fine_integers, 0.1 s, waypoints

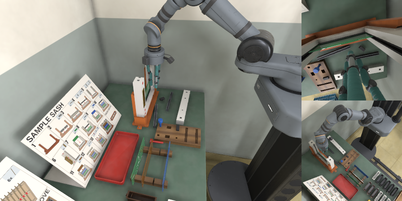R 597 -198 921, 1 1 -100, 43 -90 0, 25. Base. Camera 478 600 1468, 14 -76 -64, -99 -15 -3
59656,-19774,92137,-30606,-6882,-137,2500,0,0,0

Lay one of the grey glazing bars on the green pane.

54028,-22660,85137,-30627,-7122,-104,3514,-13,-50,4
